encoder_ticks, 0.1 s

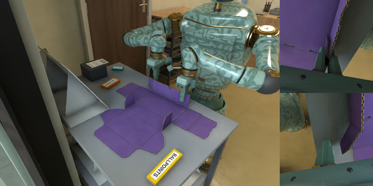R joints 86 39 -71 124 128 -130 37, 436 -143 45, 1 0 -100, 100 2 1, 0. L joints 89 24 -74 106 118 -127 33, 504 68 42, 8 -1 -100, -100 -1 -8, 7. Torso joints 190. Base. Camera 1159 381 534, -62 -55 -55, -66 75 0
3031,2493,1239,3459,3501,571,2473,0,3065,2318,1208,3253,3391,608,2427,7,190,0,0,2048

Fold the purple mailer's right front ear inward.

3034,2491,1238,3458,3503,572,2474,0,3055,2318,1210,3251,3381,612,2419,0,189,0,0,2048
